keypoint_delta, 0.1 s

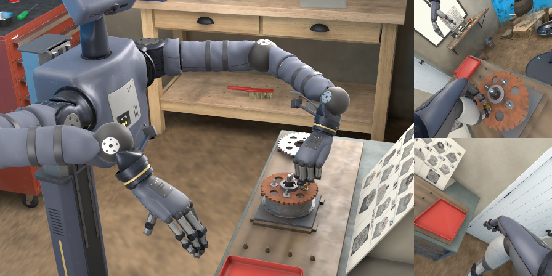R -88 721 934, 0 100 0, 91 0 -42, 96, tips 15 -12 123, 21 106 124, 4 106 125, -13 107 122, -28 104 102. L 220 857 1321, 1 100 1, 64 -1 77, 1, tips 14 -35 124, 16 -58 126, 6 -43 71, -10 -40 63, -21 -39 57. Base. Camera 1826, -2 48 88, 100 4 0

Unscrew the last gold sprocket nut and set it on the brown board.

R500500500 L501500502490500499509500499t502486496i503517494m500500497r500500498l501500499 B500500500
